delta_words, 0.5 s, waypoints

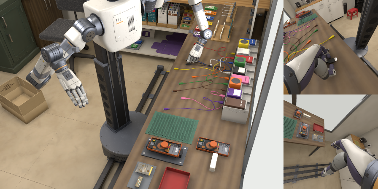R -343 865 983, 0 100 0, 67 0 -74, 96, tips 15 -12 123, 21 106 124, 4 106 125, -13 107 122, -28 104 102. L 258 1239 1735, -31 94 15, 42 -1 91, 13, tips 17 -27 106, 18 -67 108, 6 -43 74, -10 -41 65, -22 -39 59. Base. Camera 1237, -4 66 75, 100 6 0

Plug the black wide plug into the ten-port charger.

R right 0 L down 5 ccw 1 open 1t500500500i500500500m500500500r500500501l501500500 B500500500
